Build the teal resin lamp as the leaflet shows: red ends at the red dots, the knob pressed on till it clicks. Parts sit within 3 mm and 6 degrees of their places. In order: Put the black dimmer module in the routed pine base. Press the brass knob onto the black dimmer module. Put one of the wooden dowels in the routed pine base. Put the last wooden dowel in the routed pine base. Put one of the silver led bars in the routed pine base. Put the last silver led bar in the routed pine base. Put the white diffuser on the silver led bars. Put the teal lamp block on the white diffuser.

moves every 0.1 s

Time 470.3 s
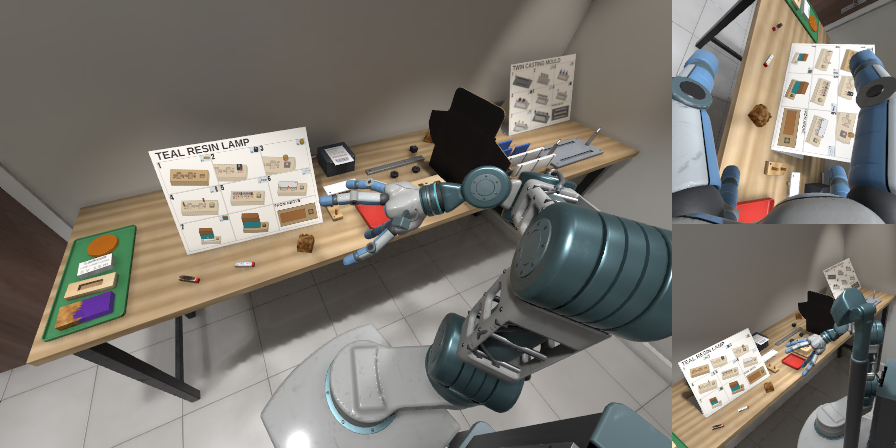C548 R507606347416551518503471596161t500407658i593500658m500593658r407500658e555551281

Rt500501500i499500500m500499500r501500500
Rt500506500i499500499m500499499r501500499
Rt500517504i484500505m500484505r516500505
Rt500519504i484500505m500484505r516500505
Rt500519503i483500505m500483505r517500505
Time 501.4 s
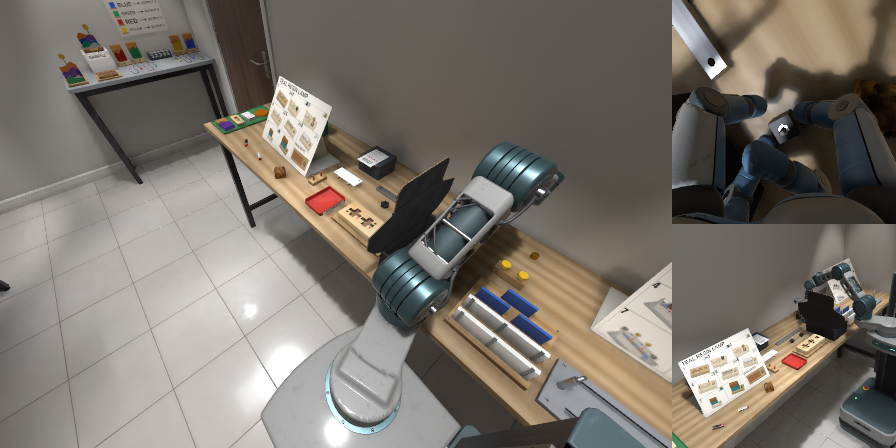C548 R606670395480596519575528440000t500463657i525500658m500476598r475500658e575572341

Ri489500495r511500495
Ri489500495r511500495
Ri489500495r511500495
hold
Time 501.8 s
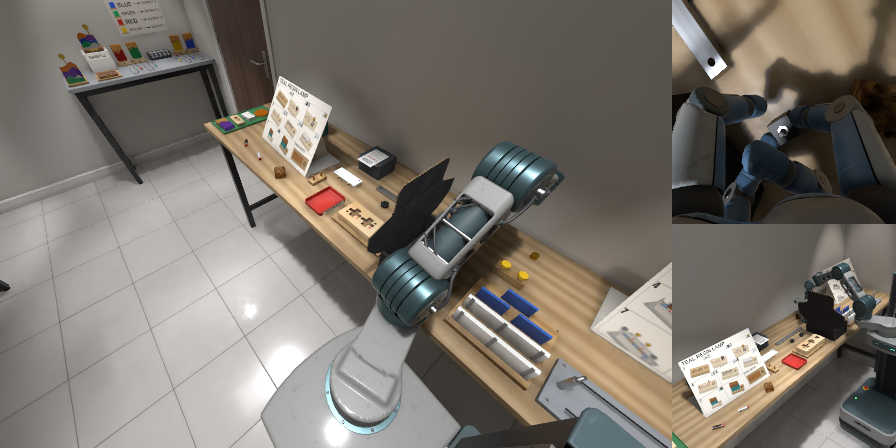C548 R606670395480596519575528440000t500463657i521500656m500476598r480500656e575572341

hold
hold
R501491503500499500500
R502480508501498499500
R505472520504495496500
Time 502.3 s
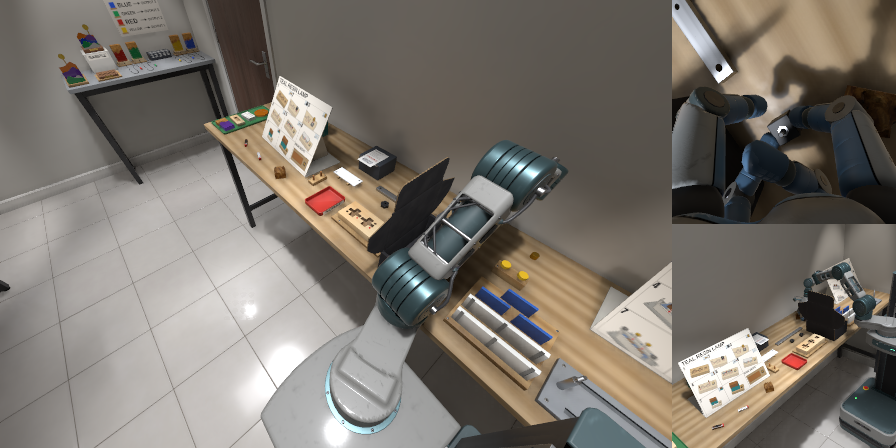C548 R607665398481596520577527442000t500463657i521500656m500476598r480500656e574571341

R506467531506491494500
R505465540508487491500
R503465545510484488500
R498466545512482486500
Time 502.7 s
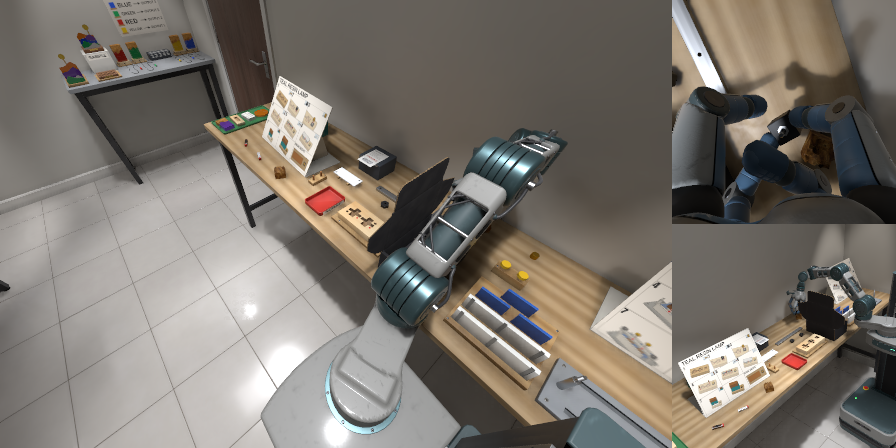C548 R609650415490595529591521463000t500463657i521500656m500476598r480500656e572571344

R494468543512480484500
R489472539511479482500
R484474536510479480500
R479478531508478479500
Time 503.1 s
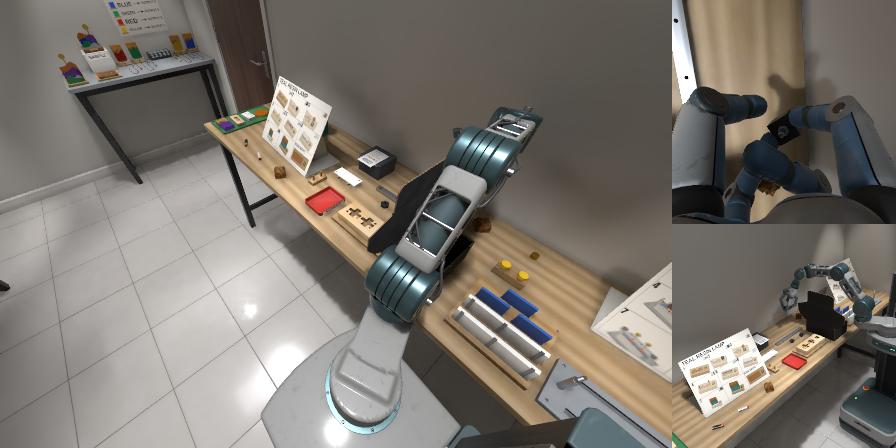C548 R604638432504590543600498496000t500463657i521500656m500476598r480500656e562568348

R476481526507478478500
R473484522505478477500
R470486518503478477500e467485496
R466489515500477477500
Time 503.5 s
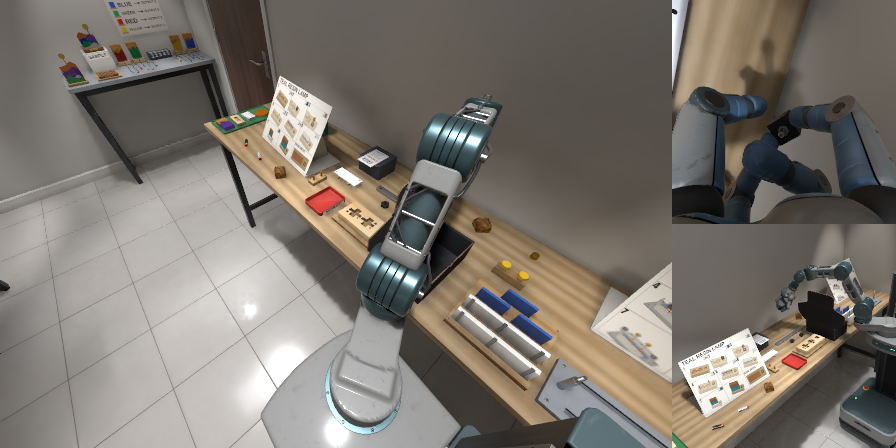C548 R592631442517584552590465528000t500463657i521500656m500476598r480500656e548562347

R465491511498477477500
R463493508495477478500
R461494504493478478500
R462497500490478479500
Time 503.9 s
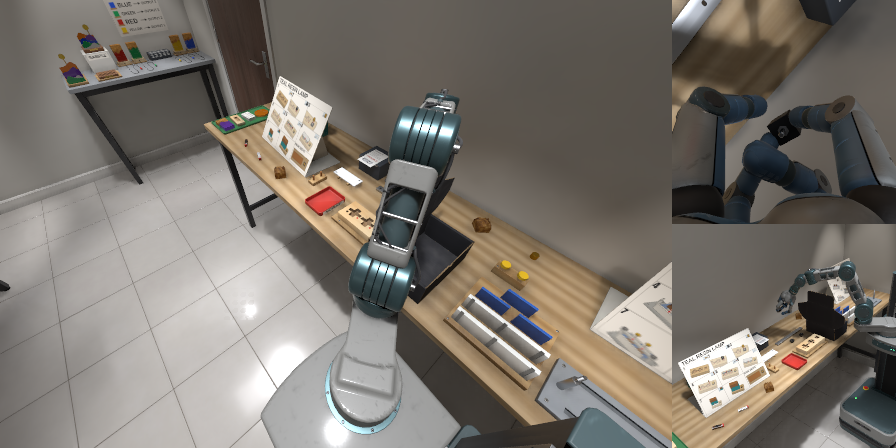C548 R576628444526581553559443557000t500463657i521500656m500476598r480500656e534558345

R461498497487477481500
R462500494485477483500
R463501491484478484500
R464502487482478486500
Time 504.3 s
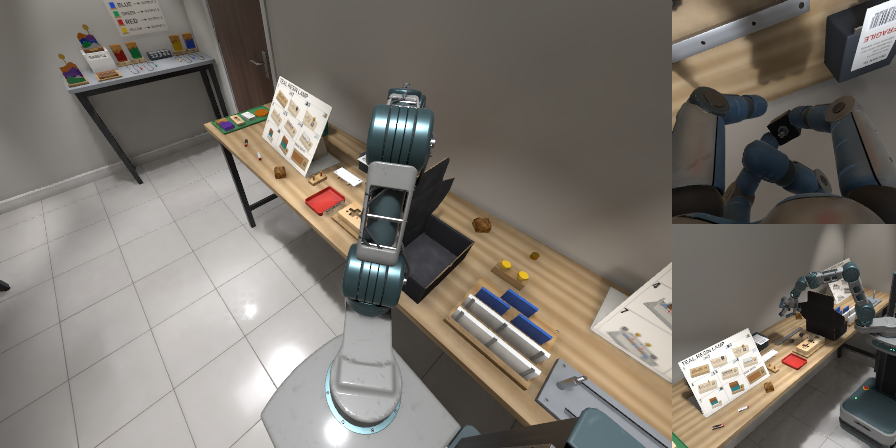C548 R560628441530584545520449583000t500463657i521500656m500476598r480500656e524556344

R465504484480477489500
R468505482479477491500
R470506479478478493500
R472507475477478495500
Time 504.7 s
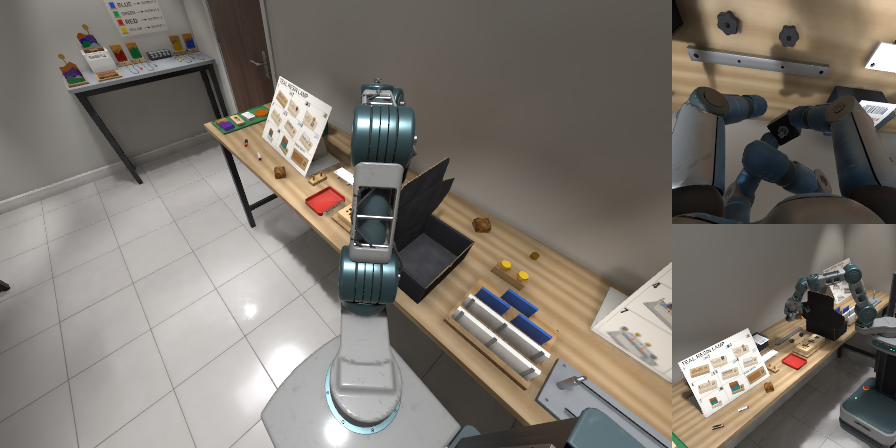C548 R547630432529592528483476596000t500463657i521500656m500476598r480500656e517556345

R475508472477478496500
R478510468477478498500
R480512464477478500500
R484515460477479502500
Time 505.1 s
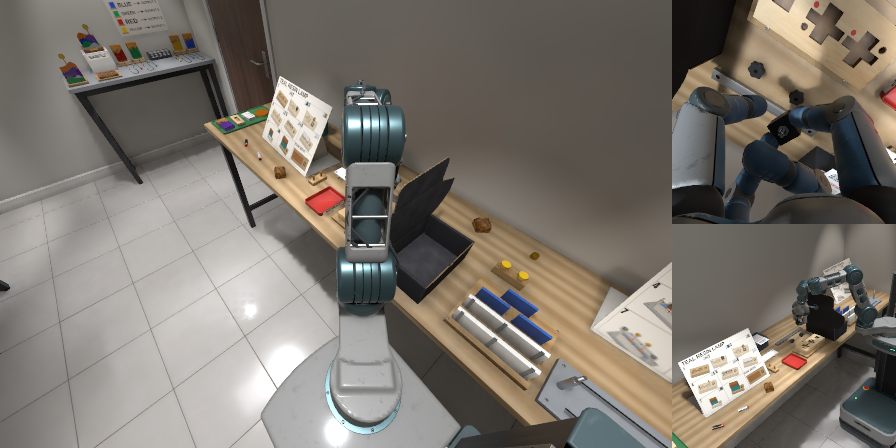C548 R538635417526596506451507587000t500463657i521500656m500476598r480500656e513556345

R488518457478480504500
R493524453479481505500
R497529452482484505500
R500535459487488504500
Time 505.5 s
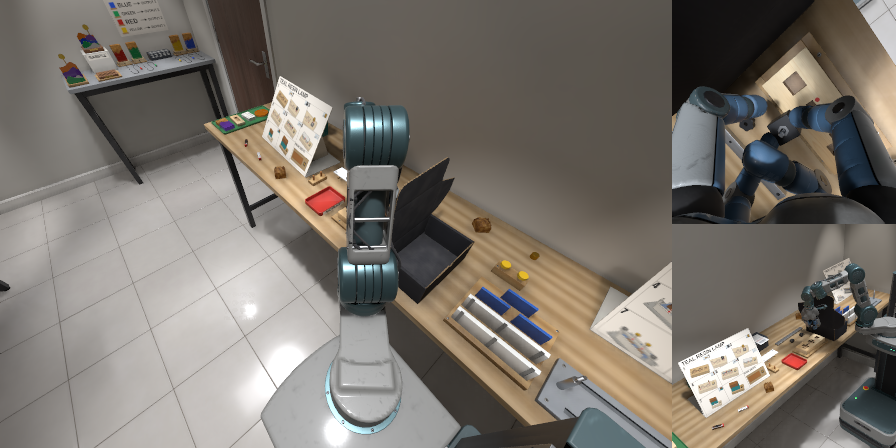C548 R535646397521597486429525566000t500463657i521500656m500476598r480500656e513555342

R502538469492493503500
R501533481495497502500
R500523492
R500512498
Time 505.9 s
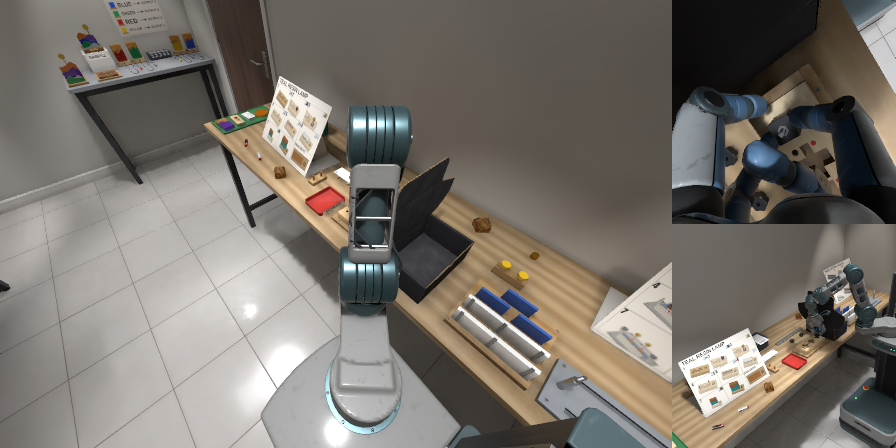C548 R535659389520596481426528561000t500463657i521500656m500476598r480500656e515555344

hold
hold
hold
hold
R501502501501500500500
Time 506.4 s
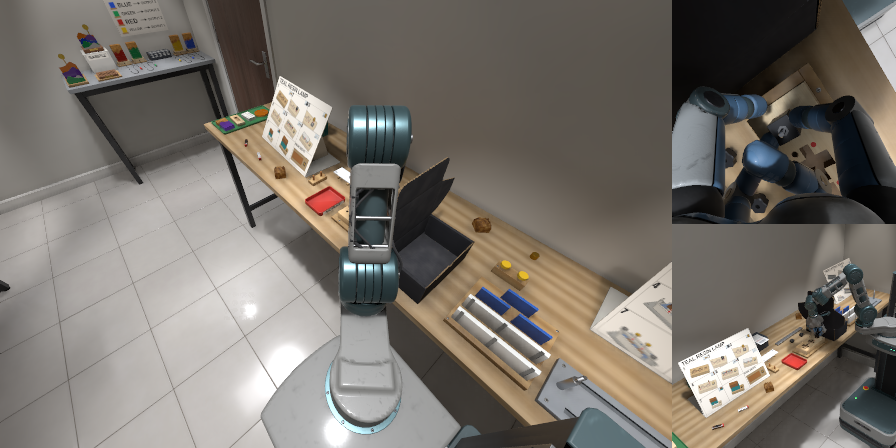C548 R536659390520596481426528561000t500463657i521500656m500476598r480500656e515556344

R501505502501499499500
R501506501
R500505500
R500504500
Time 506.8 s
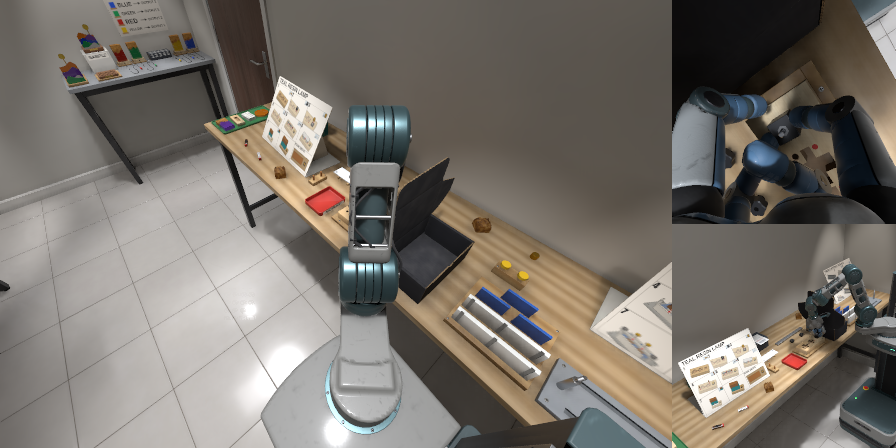C548 R536661390521596482426528561000t500463657i521500656m500476598r480500656e515556345

R500504500
R500503500
hold
hold
Rt500498500i505500499r495500499
